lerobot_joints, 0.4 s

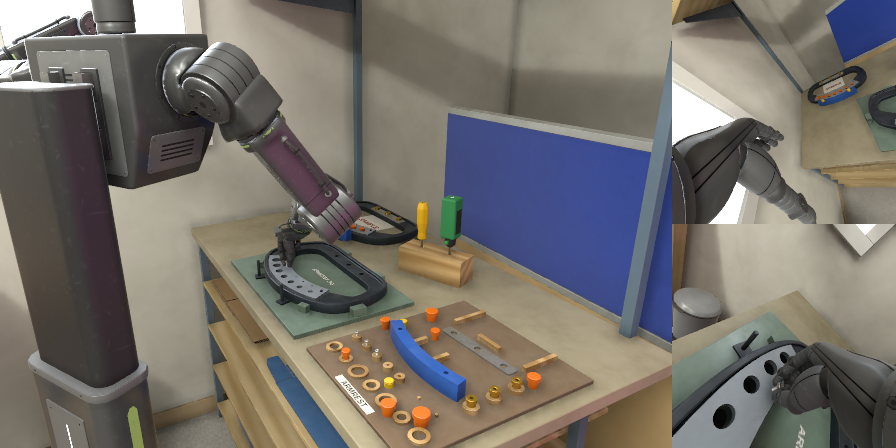R joints 32 20 -63 77 51 -44 -21, 473 4 51, 0 0 -100, 44 90 0, 0, tips 12 33 104, 20 48 105, 5 43 105, -8 34 54, -18 33 48. L joints -66 79 94 128 86 -81 27, 383 402 488, 1 0 -100, -100 0 -1, 81, tips 13 10 103, 18 -89 104, 3 -90 105, -11 -90 102, -24 -88 86. Torso joints 890. Base. Camera -530 -805 609, 79 52 -33, 54 -84 -2
{"right_j1.pos": 32.3, "right_j2.pos": 19.8, "right_j3.pos": -62.7, "right_j4.pos": 77.0, "right_j5.pos": 50.9, "right_j6.pos": -43.6, "right_j7.pos": -21.4, "right_grip.pos": 0, "right_thumb_x.pos": 12.5, "right_thumb_y.pos": 32.9, "right_thumb_z.pos": 103.9, "right_index_x.pos": 19.9, "right_index_y.pos": 48.2, "right_index_z.pos": 104.9, "right_middle_x.pos": 5.0, "right_middle_y.pos": 42.8, "right_middle_z.pos": 104.7, "right_ring_x.pos": -8.2, "right_ring_y.pos": 33.5, "right_ring_z.pos": 53.5, "right_little_x.pos": -17.6, "right_little_y.pos": 32.8, "right_little_z.pos": 48.4, "left_j1.pos": -66.3, "left_j2.pos": 78.6, "left_j3.pos": 94.2, "left_j4.pos": 127.9, "left_j5.pos": 86.5, "left_j6.pos": -81.0, "left_j7.pos": 26.9, "left_grip.pos": 100, "left_thumb_x.pos": 12.7, "left_thumb_y.pos": 10.4, "left_thumb_z.pos": 103.3, "left_index_x.pos": 17.7, "left_index_y.pos": -89.1, "left_index_z.pos": 104.2, "left_middle_x.pos": 3.3, "left_middle_y.pos": -89.6, "left_middle_z.pos": 105.2, "left_ring_x.pos": -10.5, "left_ring_y.pos": -90.1, "left_ring_z.pos": 102.1, "left_little_x.pos": -23.6, "left_little_y.pos": -87.9, "left_little_z.pos": 85.7, "t1.pos": 889.8, "forward.pos": 0.0, "left.pos": 0.0, "turn_left.pos": 0.0}

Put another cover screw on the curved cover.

{"right_j1.pos": 32.3, "right_j2.pos": 19.8, "right_j3.pos": -62.7, "right_j4.pos": 77.0, "right_j5.pos": 50.8, "right_j6.pos": -43.7, "right_j7.pos": -21.3, "right_grip.pos": 18, "right_thumb_x.pos": 12.4, "right_thumb_y.pos": 24.5, "right_thumb_z.pos": 103.8, "right_index_x.pos": 19.9, "right_index_y.pos": 53.9, "right_index_z.pos": 104.9, "right_middle_x.pos": 5.0, "right_middle_y.pos": 52.6, "right_middle_z.pos": 104.6, "right_ring_x.pos": -8.2, "right_ring_y.pos": 33.5, "right_ring_z.pos": 54.5, "right_little_x.pos": -18.2, "right_little_y.pos": 32.9, "right_little_z.pos": 49.0, "left_j1.pos": -66.3, "left_j2.pos": 78.6, "left_j3.pos": 94.2, "left_j4.pos": 127.9, "left_j5.pos": 86.5, "left_j6.pos": -81.0, "left_j7.pos": 26.9, "left_grip.pos": 100, "left_thumb_x.pos": 12.7, "left_thumb_y.pos": 10.4, "left_thumb_z.pos": 103.3, "left_index_x.pos": 17.7, "left_index_y.pos": -89.1, "left_index_z.pos": 104.2, "left_middle_x.pos": 3.3, "left_middle_y.pos": -89.5, "left_middle_z.pos": 105.2, "left_ring_x.pos": -10.5, "left_ring_y.pos": -90.1, "left_ring_z.pos": 102.1, "left_little_x.pos": -23.6, "left_little_y.pos": -87.9, "left_little_z.pos": 85.7, "t1.pos": 889.8, "forward.pos": -0.1, "left.pos": -0.1, "turn_left.pos": 0.0}
